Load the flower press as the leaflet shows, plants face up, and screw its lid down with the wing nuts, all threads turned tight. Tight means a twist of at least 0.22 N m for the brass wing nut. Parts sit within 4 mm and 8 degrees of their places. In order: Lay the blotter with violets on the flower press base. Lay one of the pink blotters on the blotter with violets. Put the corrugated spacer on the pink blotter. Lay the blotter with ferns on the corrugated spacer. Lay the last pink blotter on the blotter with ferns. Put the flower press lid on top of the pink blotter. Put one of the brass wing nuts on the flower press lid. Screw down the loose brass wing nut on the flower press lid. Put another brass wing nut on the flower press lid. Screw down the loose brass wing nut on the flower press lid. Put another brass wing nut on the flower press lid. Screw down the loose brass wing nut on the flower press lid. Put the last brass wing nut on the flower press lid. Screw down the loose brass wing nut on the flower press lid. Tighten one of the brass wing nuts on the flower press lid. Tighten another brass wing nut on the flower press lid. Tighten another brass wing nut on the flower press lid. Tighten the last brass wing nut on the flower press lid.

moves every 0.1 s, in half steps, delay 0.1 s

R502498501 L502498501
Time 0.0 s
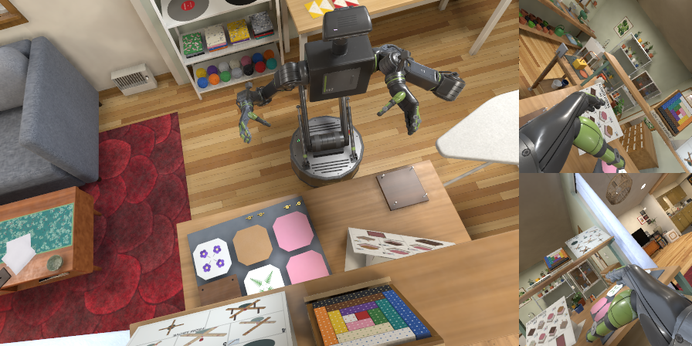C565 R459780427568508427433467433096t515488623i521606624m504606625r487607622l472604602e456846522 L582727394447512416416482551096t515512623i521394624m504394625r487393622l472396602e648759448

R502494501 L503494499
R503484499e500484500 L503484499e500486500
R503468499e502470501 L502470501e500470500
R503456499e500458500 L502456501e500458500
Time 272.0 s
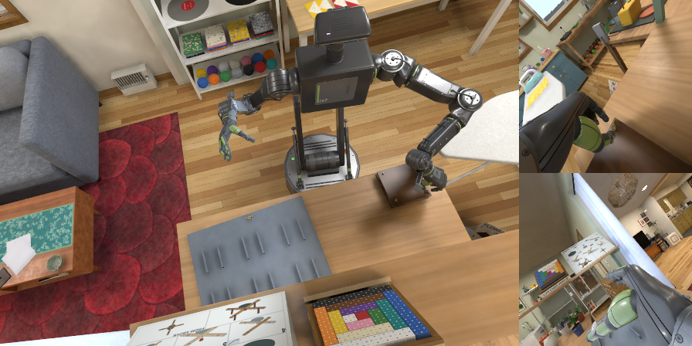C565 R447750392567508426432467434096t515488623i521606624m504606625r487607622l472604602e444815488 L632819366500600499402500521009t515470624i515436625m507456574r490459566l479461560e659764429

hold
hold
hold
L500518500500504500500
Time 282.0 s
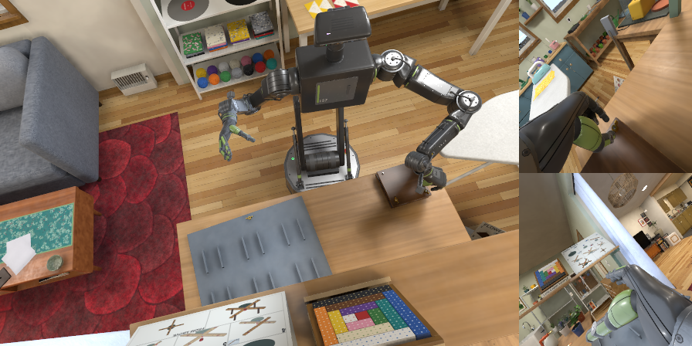C565 R447750392567508426432467435096t515488623i521606624m504606625r487607622l472604602e444815488 L633820367500600500402500520010t515471624i515436626m506456574r490459566l478461560e659764429

L499534502500532500500
L501526503500568500500t501494498i501507498r500500499l501500499
L501508503500598500500t500497500i500502500r500501500l501500500e546476573
L501498503500612500500t501492498i501508498m500501499r500500499l500500499e550466589
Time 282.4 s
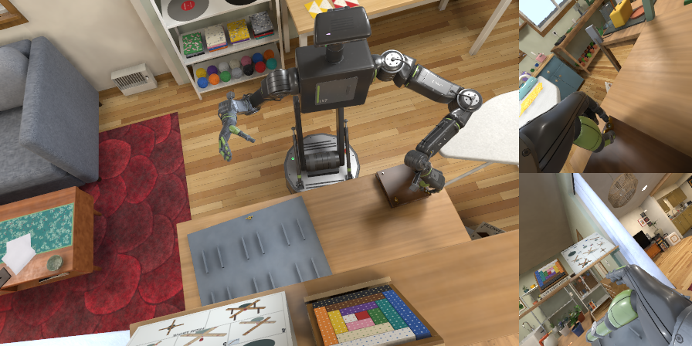C565 R447750392567508426432467434096t515488623i521606624m504606625r487607622l472604602e444815488 L632825367500600500410500544008t515470624i516438625m506456574r490459566l479461560e662765434

L499496502500614500500t501485495i503516494m500500497r500500497l500500497
L499498502498604499500t501480493i504522491
L499498502497592501500t500486495i503518493m500500497r500500497
L498498503499584502500t499490497i501515495m500500497r500500497l501499498e511482536
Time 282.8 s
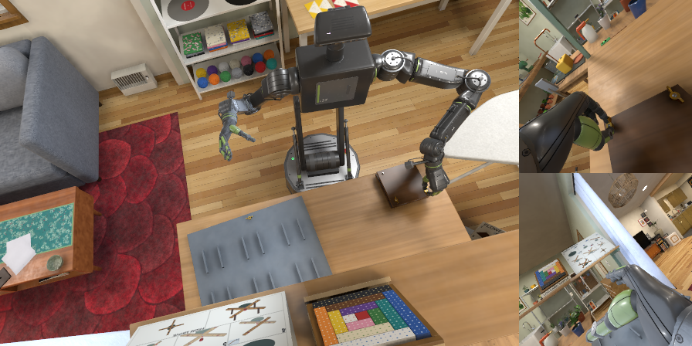C565 R447750392567508426432467434096t515488623i521606624m504606625r487607622l472604602e444815488 L633825367501600501469500595000t517463622i517441625m506456571r490460563l479461557e671759451

L498500503500574500500t500494498i501512495m500500497l501499498
L499502502500566500500t500498500i501508497m500500497r500500497l501499498
L501502503500564500500t500501500i501505498m500500497r500499497l500500498
L502502501500566500500t500504501i500502499m500500497l500500498
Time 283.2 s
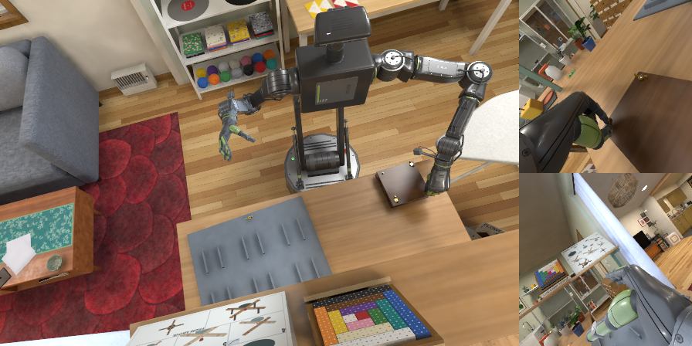C565 R447750392567508426432467435096t515488623i521606624m504606625r487607622l472604602e444815488 L633824367501600500531500595000t516459622i516442624m506456567r490460560l479459554e672756456

L502502501500566500500t499506502i500501500l500499498
L502502501500566500500t498506502i500500501m501500500r500499500l500499500
L502502501502570501500t497504501i500502499m500500501l500500501
L503504502503582499500t497504501i500502499
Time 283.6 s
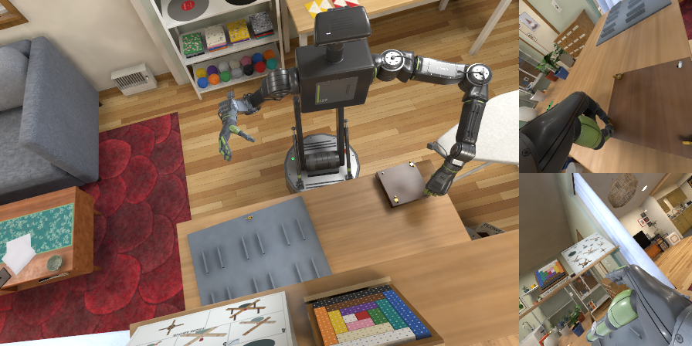C565 R447750392567508426432467435096t515488623i521606624m504606625r487607622l472604602e444815488 L632824367501600499567500574000t517460622i516441625m507456565r490459558l479459552e671757453

L502504501501596498500t498504502i500502500m499500501r500500501
L502504501500606500500i500503500m500500502r500500502l501501501
L502504501502614501500t498502501i501506499m500500501r500500501
L502504501503618499500t498503501i501504499
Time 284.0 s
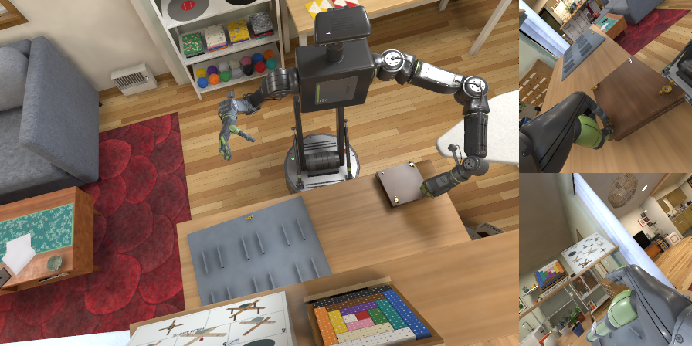C565 R447750392567508426432467435096t515488623i521606624m504606625r487607622l472604602e444815488 L632824367501600499599500515000t518460622i516441625m506456567r490458559l479459554e666762440

L502504501503612499500t498504501i501503499
L502498501503538499500t498505501i500501499m500500501r500500501l500500501e475494463
L502490501503446499500t498508502i500498500m500500502r500501503l500500502
L505480503500394500500t497510502i499494500r500501505l500502503
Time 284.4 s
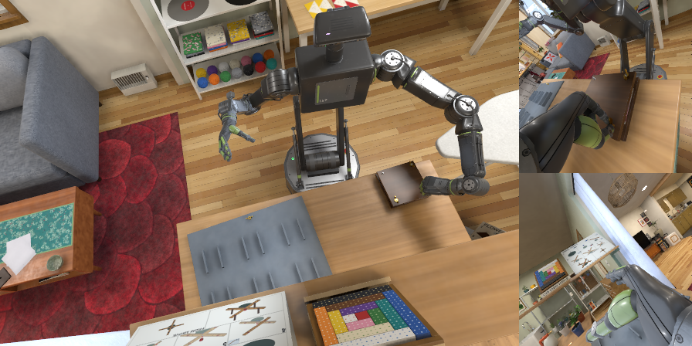C565 R446750391567508426432468434096t515488623i521606624m504606625r487607622l472604602e444815488 L632824367500600500591500459000t517462622i516441625m506456568r490459561l479460555e659762428

L502470504499380502500t498508502m500500502r500501505l500502503
L500474504498386503500m500500502r500500502l500501502
L496486502498396503500m500500502r500500501e537476584
L496494500499404502500t500499500m500500502l500499501
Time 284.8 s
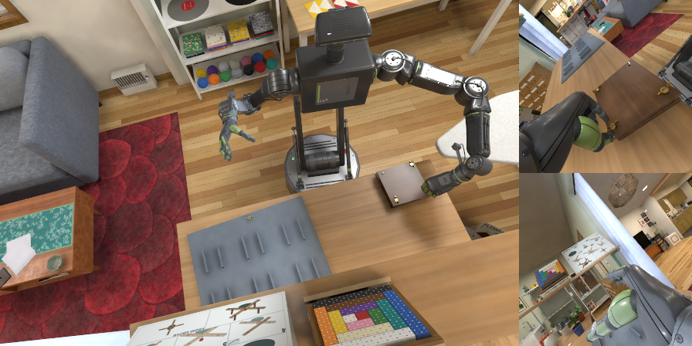C565 R447750392567508426432467434096t515488623i521606624m504606625r487607622l472604602e444815488 L633820367501600500595499531010t515471625i515436625m507456570r491460565l479462558e668760444

L496496500499418502500t500499500m500500502
L497498501499428502500m500500502
L499496502499430502500
L498496503499432502500m500500502
